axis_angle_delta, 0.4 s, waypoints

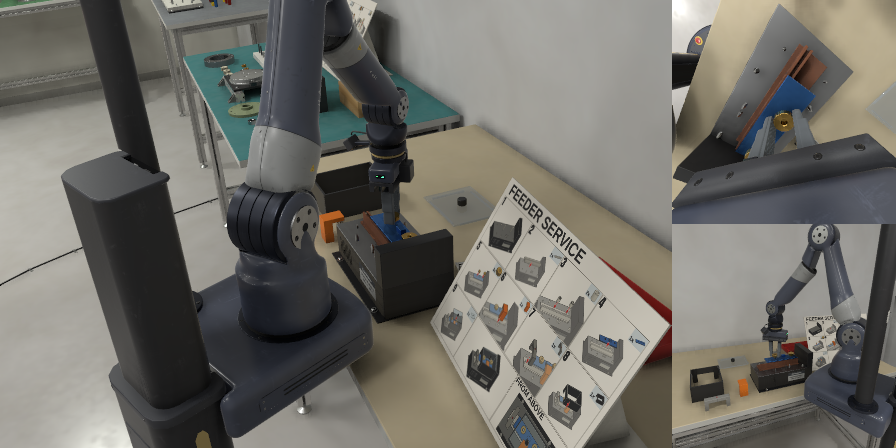R 392 91 976, 0 1 -100, 88 48 0, 27. Base. Camera -449 -792 1629, 54 69 -48, 75 -66 -10

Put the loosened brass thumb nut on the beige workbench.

position: 0.0 -0.1 0.3; rotation: -0.01 -0.01 1.00 55.0; gripper: 0.0
base: 0.0 0.0 0.0
